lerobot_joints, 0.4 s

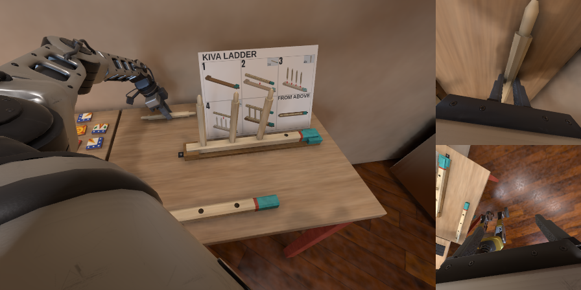R joints -11 138 38 89 -41 106 -153, 358 -298 526, 0 0 -100, 0 -100 0, 110. L joints 69 65 -113 38 -35 56 -90, 428 594 21, 26 -23 -94, 67 74 0, 20. Torso joints 465. Base. Head 40 50. Camera 99 50 534, 49 41 -77, 64 -77 0
{"right_j1.pos": -11.1, "right_j2.pos": 137.9, "right_j3.pos": 38.3, "right_j4.pos": 88.6, "right_j5.pos": -41.4, "right_j6.pos": 105.9, "right_j7.pos": -152.5, "right_grip.pos": 100, "left_j1.pos": 68.9, "left_j2.pos": 65.3, "left_j3.pos": -113.2, "left_j4.pos": 37.7, "left_j5.pos": -35.2, "left_j6.pos": 55.6, "left_j7.pos": -90.3, "left_grip.pos": 18, "t1.pos": 465.2, "forward.pos": 0.0, "left.pos": 0.0, "turn_left.pos": 0.0, "pan.pos": 39.9, "tilt.pos": 49.9}

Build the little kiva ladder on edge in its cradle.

{"right_j1.pos": -11.1, "right_j2.pos": 137.9, "right_j3.pos": 38.3, "right_j4.pos": 88.5, "right_j5.pos": -41.4, "right_j6.pos": 105.9, "right_j7.pos": -152.5, "right_grip.pos": 100, "left_j1.pos": 85.2, "left_j2.pos": 74.6, "left_j3.pos": -115.1, "left_j4.pos": 51.5, "left_j5.pos": -49.7, "left_j6.pos": 60.7, "left_j7.pos": -79.3, "left_grip.pos": 0, "t1.pos": 465.3, "forward.pos": 0.0, "left.pos": -0.1, "turn_left.pos": 0.0, "pan.pos": 39.8, "tilt.pos": 49.9}
